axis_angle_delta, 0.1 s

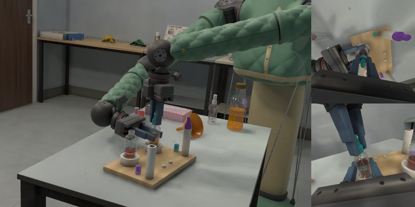R 919 56 69, -24 96 -14, 97 24 0, 35. L 921 53 122, 0 0 -100, 30 96 0, 20. Base. Camera 1727 756 449, -73 -64 -25, -67 73 9

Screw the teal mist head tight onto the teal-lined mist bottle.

right position: -0.1 0.0 -0.1; rotation: -0.80 -0.27 0.54 0.2; gripper: 3.2
left position: 0.1 0.0 -0.1; rotation: 0.00 0.00 -1.00 17.0; gripper: 3.4
base: 0.0 0.0 0.0
